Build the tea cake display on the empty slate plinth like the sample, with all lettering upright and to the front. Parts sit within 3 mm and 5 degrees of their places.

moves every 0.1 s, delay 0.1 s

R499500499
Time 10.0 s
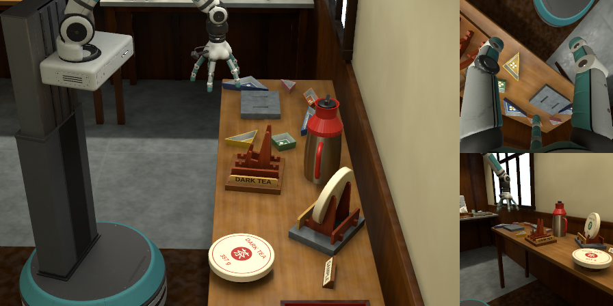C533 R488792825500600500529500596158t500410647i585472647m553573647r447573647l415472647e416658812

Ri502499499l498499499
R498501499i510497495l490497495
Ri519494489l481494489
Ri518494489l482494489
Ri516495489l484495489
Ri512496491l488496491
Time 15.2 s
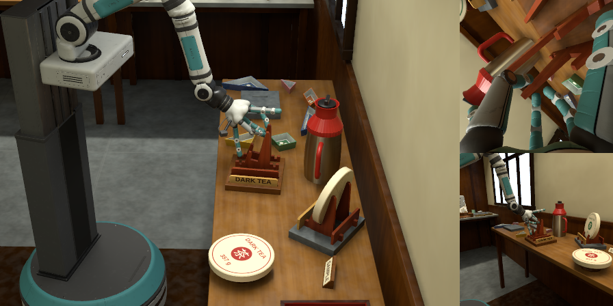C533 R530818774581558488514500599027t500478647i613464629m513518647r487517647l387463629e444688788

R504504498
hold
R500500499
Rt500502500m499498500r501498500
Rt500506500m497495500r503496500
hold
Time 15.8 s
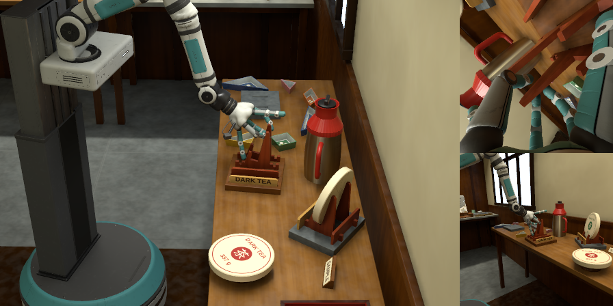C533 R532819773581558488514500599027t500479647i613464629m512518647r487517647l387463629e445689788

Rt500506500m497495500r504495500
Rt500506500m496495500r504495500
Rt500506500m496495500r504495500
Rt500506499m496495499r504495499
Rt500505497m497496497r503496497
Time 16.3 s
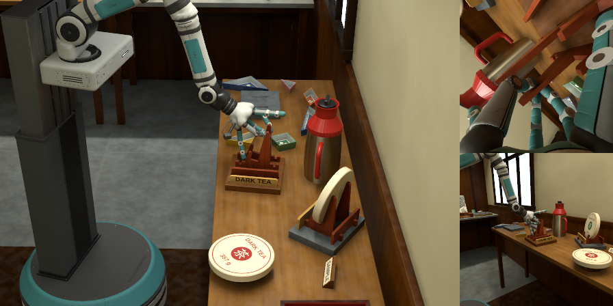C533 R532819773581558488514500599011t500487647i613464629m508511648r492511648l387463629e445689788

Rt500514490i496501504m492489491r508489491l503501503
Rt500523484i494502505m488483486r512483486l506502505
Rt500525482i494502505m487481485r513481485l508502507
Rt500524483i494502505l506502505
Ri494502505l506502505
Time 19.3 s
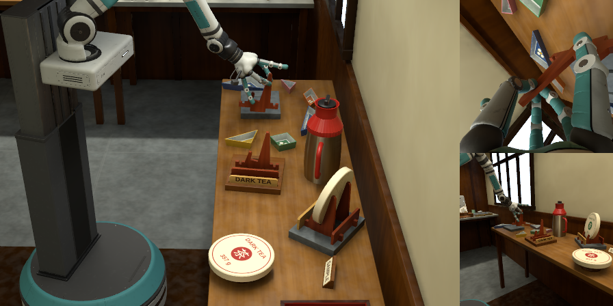C533 R536806850577564497501503600006t500489646i592470644m506509646r494509646l404469642e436681829

R500500549500499498500
R501499549501500497500
R501500549502500497500
R501500549502500497500m490481486r510481486
R499503543501500497500
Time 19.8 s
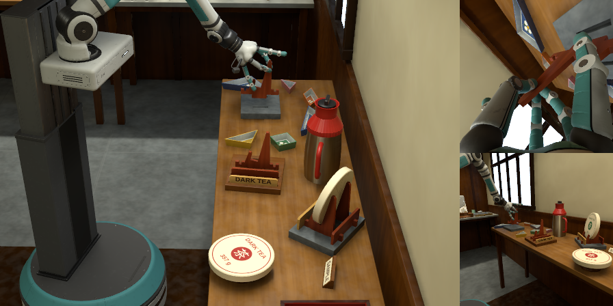C533 R537806881580561499501501600006t500489646i592470644m506509646r494509646l405469643e433689846

R499506536501501497500
R499509525
R499510515501500499500
R498509507
R498507501
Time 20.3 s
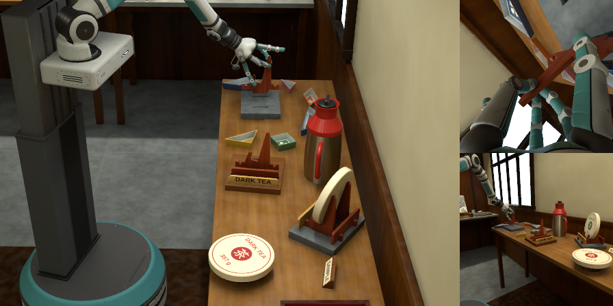C533 R537810894581558498502500600006t500489646i592470644m506509646r494509646l405469643e433697853

hold
hold
hold
R499501499
hold
hold
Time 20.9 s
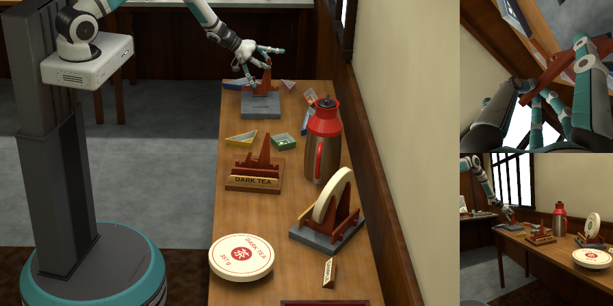C533 R537811893581558499501500600006t500489646i592470644m506509646r494509646l405469643e433698853

hold
R499500500
R499501500
R499504500500501500500
R500505501m491480486r509480486
R500506501
R499506500
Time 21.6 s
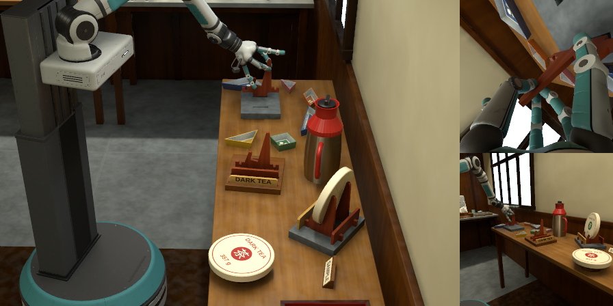C533 R538813894581558498502500600006t500489646i592470644m507509646r494509646l405469643e434700854

R498507499
R499507499
R499508499
R499507499
R498506499
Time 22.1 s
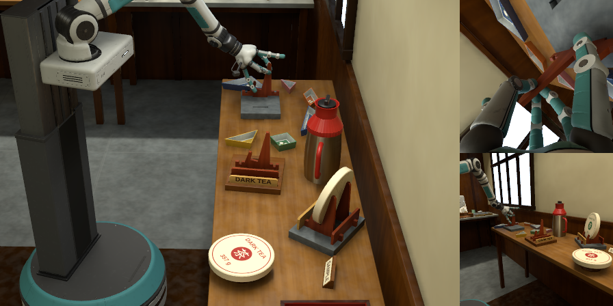C533 R538818894581558498502500600006t500489646i592470644m507509646r494509646l405469643e435704855

R498504499
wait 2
R499501499t500519487m493485490r507485490l497499498
Rt500507496m498495497r502495497l499500499
Rt500499500m501500500r500501500l499500500
Rm500501500
Rm501500500r500501500l498499499
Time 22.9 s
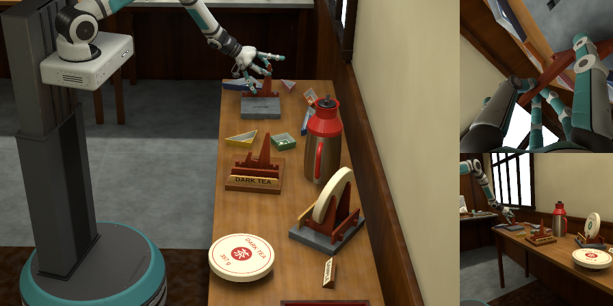C533 R538819894581558498502500600010t500487647i592470644m507510647r493510647l405470644e435704855

Rt500500499m501500499r499500499
Rt500497499i504499498m502502499r498502499l497499498
Rt500493499i509497494m505506499r495506499l493498495
Rt500492500i512496492m505506500r495506500l492497494
Rt500495501i512496492m503504501r497504501l487496490
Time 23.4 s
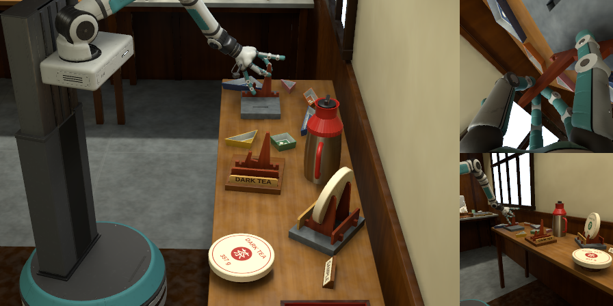C533 R538819894581558498502500600021t500481646i599468640m511515646r489515646l401468641e435705855

Rt500499501i512496491l490497492
Ri509497493
hold
Ri503499497l497499498
Rl496498497
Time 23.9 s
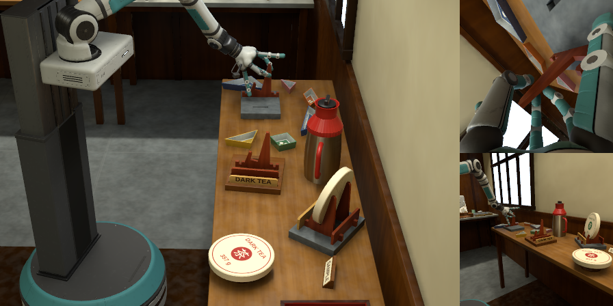C533 R538819894581558498502500600025t500480647i611464630m512517647r488516647l395466636e435704855

R498500499
R494497499l496498496
R490494499
R484490497499500500500
R479489492499500501500t500498500m501501500r499501500l496499496
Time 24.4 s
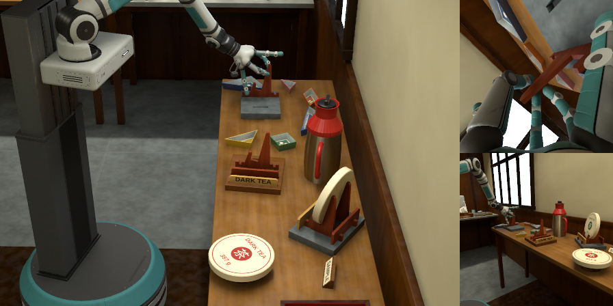C533 R535817894581558498502500600025t500480647i612463629m512517647r488516647l392465634e434702855

R476488483499499502500
R475490473498498504500l497499498
R477494463497497505500
R480498456497497505500l496499496
R483500451498498505500l496499497
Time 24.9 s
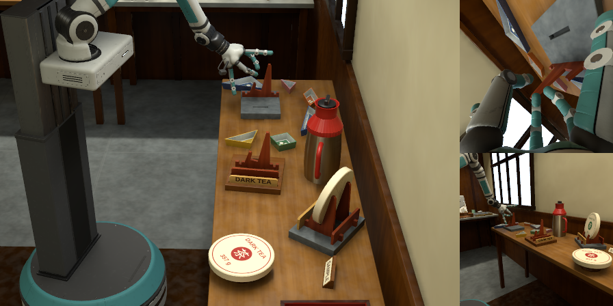C533 R522812878577564499498505600028t500478647i612463629m513517647r487517647l390464632e430686847

R485500450498498505500
R488500449499499505500
R491500449500500504500
R494500448500501503500
R496501448500502502500
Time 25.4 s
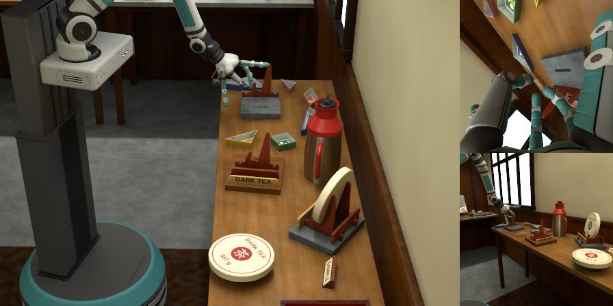C533 R516812849571570499496506600028t500478647i612463629m513517647r487517647l389464631e431677832

R498501448501502501500
R499500449501502500500
R500500449501503500500
R502501449502504499500
R503501448502504498500
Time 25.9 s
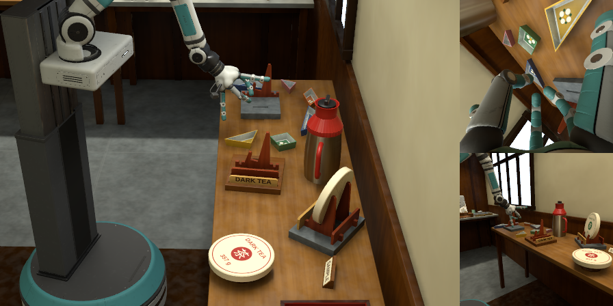C533 R516812824571571498500504600028t500478647i612463629m513517647r487517647l389464631e434674819

R503500448501503497500
R503500449501504497500
R503501449501504497500
R503501449501504496500
R502500449501504495500
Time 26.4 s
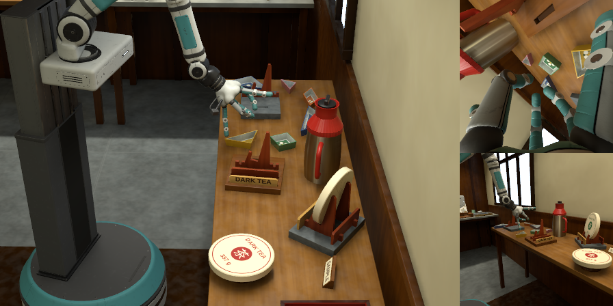C533 R518812792575566494507500600028t500478647i612463629m513517647r487517647l389464631e437676798

R502500449500504495500
R501501450500503495500
R499501455500503495500
R498500462499503495500
R498500472499502497500
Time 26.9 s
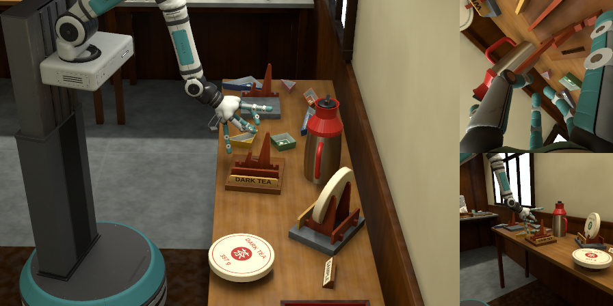C533 R519812767580559490513499599028t500478647i612463629m513517647r487517647l389464631e437680783

R498500482499501498500
R498500492
hold
R499501500
hold
hold
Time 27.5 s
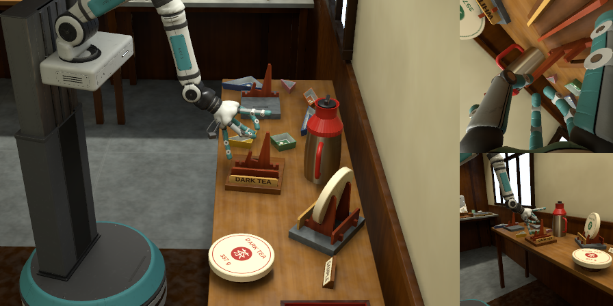C533 R519812762581558489514500599028t500478647i612463629m513517647r487517647l389464631e437680780

hold
R501502500
R504505499
R509508498
R513510498
R514511498
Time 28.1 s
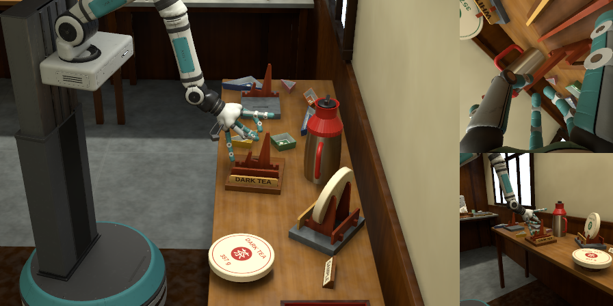C533 R523815761581558489514500599028t500478647i612463629m513517647r487517647l389464631e439684780

R513511498
R511509497
R509507498
R506505499
R503503499
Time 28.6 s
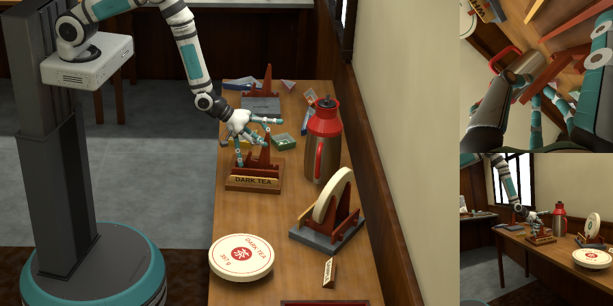C533 R530820761581558489514500599028t500478647i612463629m513517647r487517647l389464631e443690779

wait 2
R499500499t500502500m499499500r501499500
Rt500505500m497496500r503496500
Rt500505500
Rt500505500m497496500r503496500
Rt500505500m497496500r504496500
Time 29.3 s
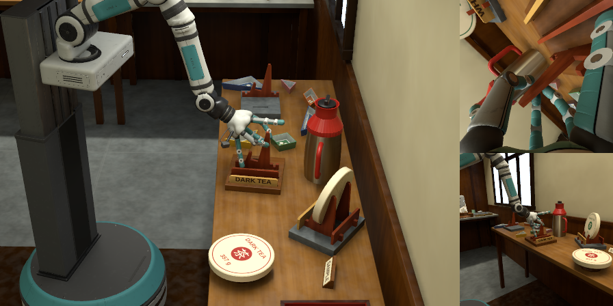C533 R530820760581558489514500599021t500482647i612463629m511515647r489515647l389464631e443690779

Rt500505500m497496500r503496500
Rt500506500m496496500r504495500
Rt500506500m496495500r503495500
Rt500505497m497496497r503496497
Rt500514490i496502504m493489491r508489491l501500501
